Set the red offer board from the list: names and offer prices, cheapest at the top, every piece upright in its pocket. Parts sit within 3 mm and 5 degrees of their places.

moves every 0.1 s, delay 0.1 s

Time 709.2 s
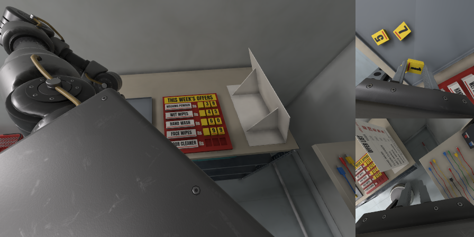C557 R647565288503596529595506471020e629504208 L447664334500600500569500572039e401560360 E544558

L561500496500485500500
L561499496500485500500
L560499496500485500500
L560500495500485500500e583506517
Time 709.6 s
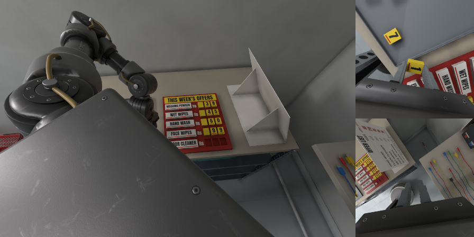C557 R647565288503596529595506471020e629504208 L471664332500600500553500585039e433567373 E544558

L560500495500485500500
L560500496500485500500
L559500496500486500500
L560499496500486500500
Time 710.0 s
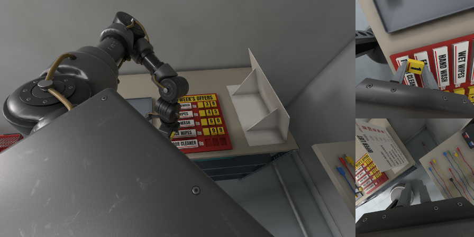C557 R647565288503596529595506471020e629504208 L495664330500600500535500594039e463568375 E544558

L560499495500486500500
L560500495500485500500e554498489
L561500496500485499500e551497486
L561500496500485499500
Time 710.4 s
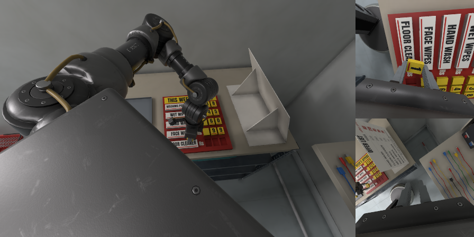C557 R647565288503596529595506471020e629504208 L520664328500600500515500599039e485567370 E544558

L558502496500486500500
L553505496500487500500
L545509496500489499500
L532514497500492499500
